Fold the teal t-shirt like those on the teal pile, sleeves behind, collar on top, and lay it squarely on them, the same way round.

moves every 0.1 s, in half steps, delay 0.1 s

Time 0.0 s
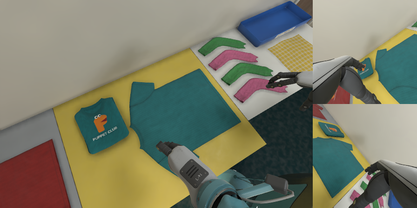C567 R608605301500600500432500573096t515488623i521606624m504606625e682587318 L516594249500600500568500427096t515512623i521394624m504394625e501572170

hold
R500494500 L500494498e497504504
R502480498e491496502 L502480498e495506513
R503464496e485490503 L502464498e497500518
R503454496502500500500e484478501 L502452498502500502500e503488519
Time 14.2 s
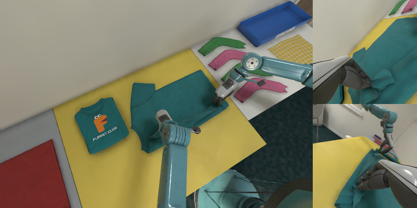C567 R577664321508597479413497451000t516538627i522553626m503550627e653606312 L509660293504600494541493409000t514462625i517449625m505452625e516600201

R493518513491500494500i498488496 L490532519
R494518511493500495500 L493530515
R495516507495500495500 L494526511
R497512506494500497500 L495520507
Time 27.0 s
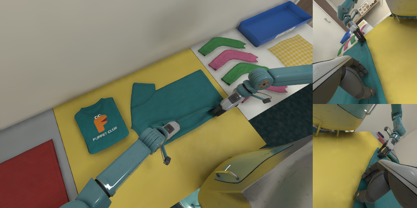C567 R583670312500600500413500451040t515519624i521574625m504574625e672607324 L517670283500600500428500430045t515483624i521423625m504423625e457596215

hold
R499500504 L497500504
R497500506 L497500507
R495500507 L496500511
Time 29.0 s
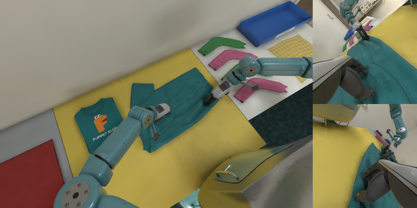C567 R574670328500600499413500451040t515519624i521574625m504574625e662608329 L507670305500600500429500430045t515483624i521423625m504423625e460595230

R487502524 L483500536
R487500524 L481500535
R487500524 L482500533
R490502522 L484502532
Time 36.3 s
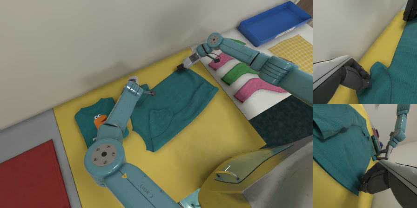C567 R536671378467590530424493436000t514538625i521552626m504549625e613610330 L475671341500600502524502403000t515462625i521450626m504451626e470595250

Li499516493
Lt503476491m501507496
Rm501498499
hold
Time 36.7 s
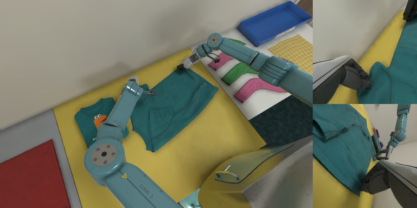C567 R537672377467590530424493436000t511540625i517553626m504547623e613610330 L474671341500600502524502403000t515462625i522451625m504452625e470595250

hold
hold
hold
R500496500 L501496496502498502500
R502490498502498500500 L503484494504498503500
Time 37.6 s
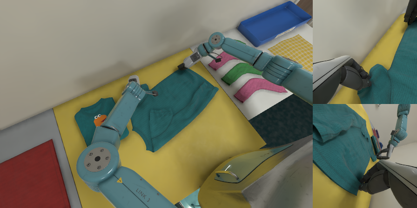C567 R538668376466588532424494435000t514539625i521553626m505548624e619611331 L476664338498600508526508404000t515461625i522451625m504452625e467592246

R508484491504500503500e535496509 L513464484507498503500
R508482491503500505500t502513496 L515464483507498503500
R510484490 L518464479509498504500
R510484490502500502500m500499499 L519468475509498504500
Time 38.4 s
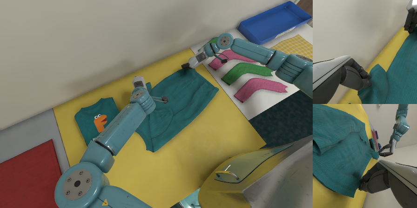C567 R541661372462585535424493435000t514540625i521553626m505549624e633611333 L484651330492598519529521407000t515461625i522451625m504452625e461590235

R508490487 L519484477508498501500
R510492490502500502500 L518488479506498501500
R508496491 L516492481506498501500t503477491
R505498493502500502500 L513494486
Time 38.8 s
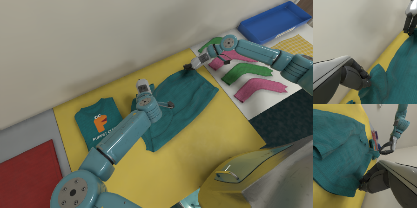C567 R543660370461584537424493435000t514540625i521553626m505549624e638612333 L488648325491596525530527408000t514461625i522451625m504452625e460591231

R503498496 L508496491502500500500e498494498
hold
hold
hold
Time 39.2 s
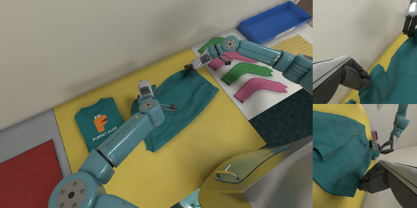C567 R543659370460584537424493435000t514540625i521553626m505549624e639612333 L489648325491596525530527409000t514461625i522451625m505452625e459590231

hold
hold
hold
hold
hold
hold
hold
hold
hold
hold
hold
hold
Lm501507496
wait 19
R505498495 L505498495502500502500
R510496490502500500500 L510496488504498503500
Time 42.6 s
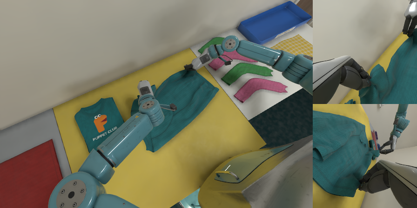C567 R544659369460584537424493435000t514540625i521553626m505549624e639612332 L489647324490596526530527409000t514460625i522452625m505452625e459590231

R511496486 L516494481506498501500
R510498488502500502500 L519494477506498501500
R510500488504500503500 L521498473507498503500
R513500486504500503500 L526500472507498503500
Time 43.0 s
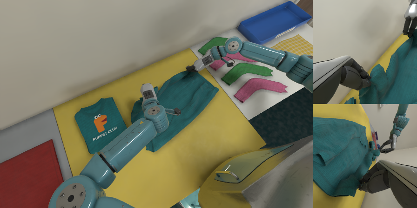C567 R546659366459582539424493435000t514540625i521553626m505549624e644612332 L493646319488594531531533411000t514461625i522452625m505452625e459592229

R515500485504500503500 L526504470509498504500
R513500484504500503500 L526508468509498504500
R513504484504500503500 L529512467509496504500e503520496
R514506482503500505500 L529516467509496504500
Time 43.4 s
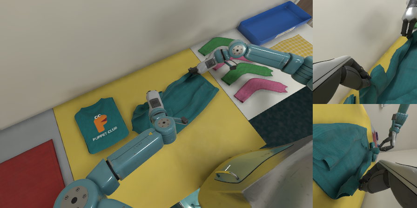C567 R549659363457580542424493435000t514540625i521553626m505549624e649613331 L499648312484592537532540414000t514461625i522452625m505452625e459597227

R515510483503500505500 L528520469509498504500
R515510485504500503500 L526524470511498504500
R513512484504500503500 L526528470512496502500
R511514484504500503500e521500494 L524532472510496502500
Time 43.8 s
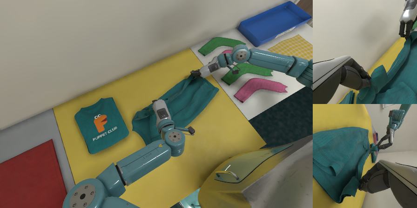C567 R552661359455578544424493435000t514540625i521553626m505549624e654614329 L504653306482588544533547418000t514461625i522452625m505452625e461604226

R510514488504502503500 L523534476509498504500
R510514490504500503500 L520534479509498504500e516532501
R510516492504500503500 L516534481509496504500e516530501
R508516491503500505500 L513534484507498503500e514528501
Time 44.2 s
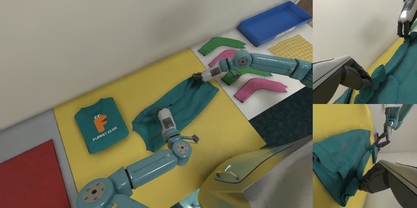C567 R554664358454576546424493435000t514540625i521553626m505549624e658614327 L508660302478584549533554423000t514461625i522452625m505452625e465611225

R505516493 L511534486507498503500e513528498
R503514494502500502500 L508530489508498501500
R503510496 L508524491506498501500
R503510496502500500500 L505520495504498501500
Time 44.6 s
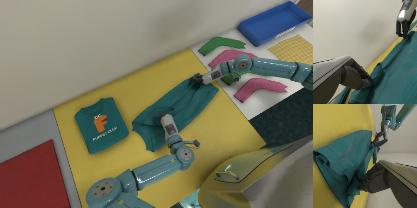C567 R555667357453575547424493435000t514540625i521553626m505549624e659616326 L510665300477582553533558425000t514461625i522452625m505452625e467617225

R502506498 L502512498
hold
hold
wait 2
Le502508488
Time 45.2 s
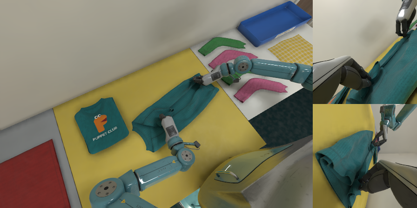C567 R555667356453574547424493435000t514540625i521553626m505549624e659616326 L510667300476581553534558426000t514461625i522452625m505452625e468618225

Le508524467
Le513536452
Le518540446
Le522540447
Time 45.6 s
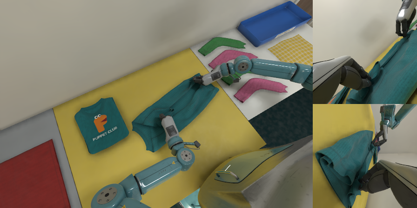C567 R555667356453574547424493435000t514540625i521553626m505549624e659616326 L510667300476581553534558426000t514461625i522452625m505452625e471624216

Le526538448
Le530538449
Le534536451
Le537536452
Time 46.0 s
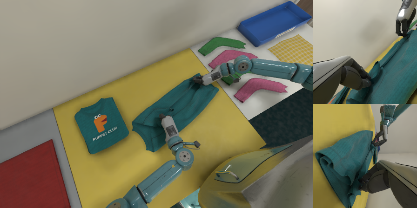C567 R555667356453574547424493435000t514540625i521553626m505549624e659616326 L510667300476581553534558426000t514461625i522452625m505452625e477632206

Le543536453
Le547534456
Le551534457
Le557532458
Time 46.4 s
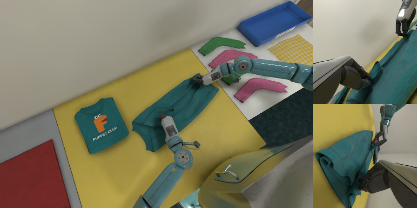C567 R555667356453574547424493435000t514540625i521553626m505549624e659616326 L510667300476581553534558426000t514461625i522452625m505452625e486640196

Rt502512496 Lt503479492i498513494m500506497e553528465
Rt502503498i500499499m500507501 Lt502491496i499501499m499496500
R502500502t501490499i500512500m499518502 Lt502510499i501484501m499486500
R503500505t501483499i500519500m500521501 L500498502t502520499i502477501m500475500
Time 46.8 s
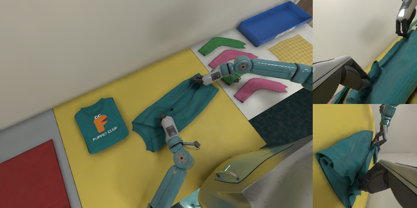C567 R555667356453574547424493435002t514538625i521554627m504556625e659616326 L510667300476581553533558426000t514462624i520447626m504447625e493643192

Rt501482499i500520499m500516500 L500498502t501522500i501478500m500478500
R504500503t500489500i500511499 L499498504t500514500i501486499m500486500
R504498503m500503500 L499498504498500500500t500505500
R505500505498500500500t500499500 L499498504t500501500i500498500
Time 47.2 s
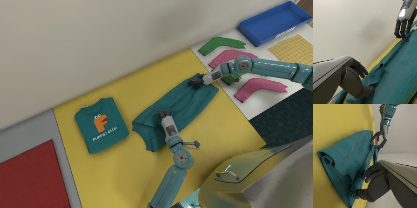C567 R556667357453574547424493435035t515522624i521572626m504571625e660616326 L510667301476581553534558426041t515481624i521426625m504425625e493643193

R505500505 L499496504
R505498505498500498500 L497496506498500500500
L497494506
R504498503 L497494506
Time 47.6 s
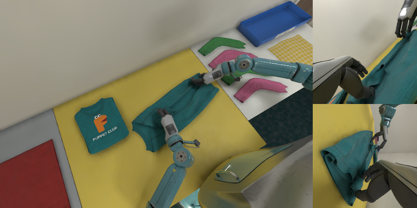C567 R557667358454575546424493435035t515522624i521572626m504572625e660616326 L509666302476582552534557425042t515482624i521424626m504425625e493643194

R504500503498500500500 L497492506498500500500
R504498503 L497490506
R502496502498500498500 L495490507496502497500
R502492502495500493500 L495488507493510497500
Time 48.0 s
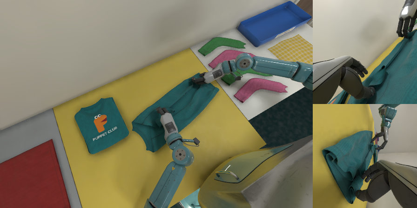C567 R558667359454576546424493435035t515522624i521572626m504572625e660615326 L509664303477583551534556424042t515482624i521424626m504425625e491643196

R502488502494500491500 L493484507486520497500
R499482504494500491500 L490480508484524497500
R500476502492500490500 L488478508485524495500
R500472502492498490500 L488478508485524495500
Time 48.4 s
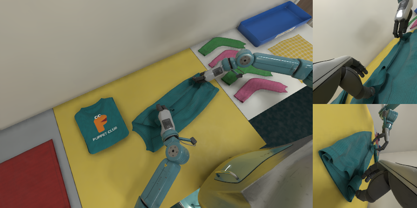C567 R558663359460582542424495436035t515522624i521572626m504572625e658612328 L507660304487589545522546414042t515482624i521424626m504425625e481636199

R500472502492498490500 L488476508483524495500
R500474502494500491500 L488478508483524495500
R498476502492500490500 L490482508484524497500
R498480502490500490500 L490484510484528499500
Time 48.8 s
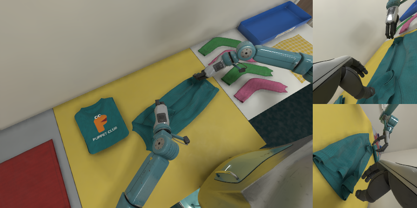C567 R558658359465586537424497435035t515522624i521572626m504572625e656609331 L505656306496594535508535407042t515482624i521424626m504425625e471626203

R497482504490500490500 L490486512484530501500
R495484503490500490500 L488488512485530503500
R495486503490500490500 L488488512487530504500
R493488505492500490500 L488488512487530504500
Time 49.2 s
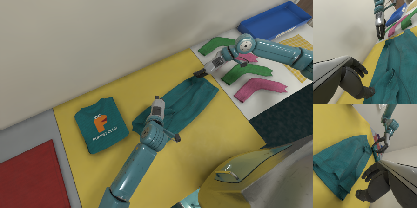C567 R558655359471591530424497436035t515522624i521572626m504572625e652606333 L503654308500597526488526404042t515482624i521424626m504425625e464616208

R493488505492500490500 L489490514485530503500
R493488505490500490500 L491490515485528503500
R493488505491500492500 L491490515487526504500
R493492505491498492500 L492492513489526504500
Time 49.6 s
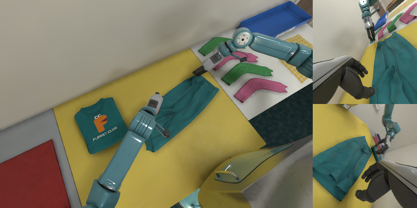C567 R557652360478594524423498436035t515522624i521572626m504572625e646604335 L501651310502599516468516407042t515482624i521424626m504425625e462610215

R493492505492500490500 L492494513489524504500
R491492504493500493500 L492494513489522502500
R493494505493500493500 L492496513489522502500
R493496505493500493500 L492496511491520502500
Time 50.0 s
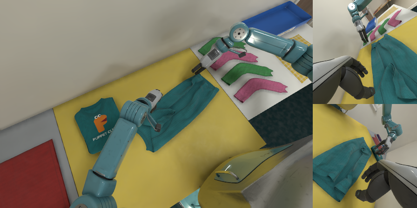C567 R555651361484597518424499435035t515522624i521572626m504572625e641603336 L499650313502600507450507414042t515482624i521424626m504425625e461607222

R493496505495500493500 L494496511493518503500
R493496503497500495500 L494498509493514503500
R495496503496500497500 L494498509493512503500
R497498504496500497500 L495498507494510501500
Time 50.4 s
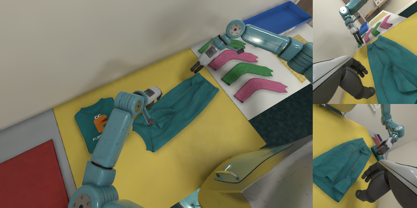C567 R554650362487598515424500435035t515522624i521572626m504572625e637602337 L498649314501600502441502419042t515482624i521424626m504425625e462606227

R498498502496500497500 L497498506496508501500
R498500502
L500500500500502500500
hold
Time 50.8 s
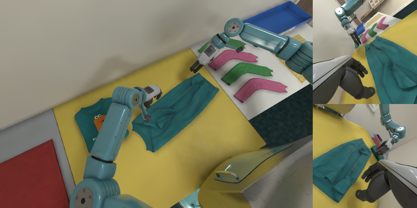C567 R553650362489598513424500435035t515522624i521572626m504572625e635601337 L497649315500600500437500422042t515482624i521424626m504425625e463605229

hold
R500500498t500499500i500501500m500501500 L500506498
R501500496 L502510498500502500500
R501500494m500501500 L503514496500504500500
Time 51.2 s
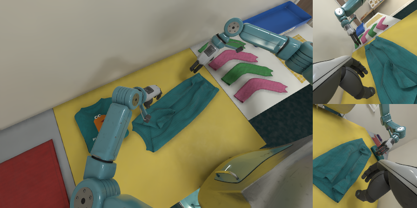C567 R554650362489598513424500435036t515521624i521573626m504572625e635601337 L497650315500600500437500423042t515482624i521424626m504425625e463606229

R501500494 L505516497500504500500
R500500492 L505518495500504500500
R500500492 L507520495500506500500
R500500490e504494503 L507522493500508500500
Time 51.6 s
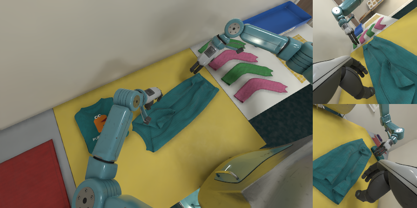C567 R554650360489598513424500435037t515521624i521573626m504573625e636602337 L498653314500600500434500425042t515482624i521424626m504425625e464608229

R502500490498500498500 L507522493500508500500
R502500490 L507522493500508500500
R500500488 L508524491500508500500
R501500486 L508524491500508500500
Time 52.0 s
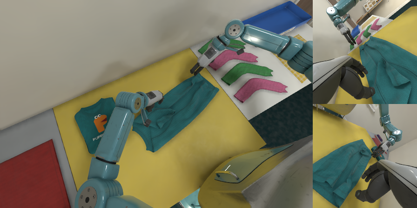C567 R554650358490599513424500435037t515521624i521573626m504573625e637601337 L500659312500600500429500429042t515482624i521424626m504425625e465610228

R501500486 L508522491500508500500e500502500
R501500486 L508520491500508500500
R501500486498500500500 L505518493500508500500
R501500484 L508520491
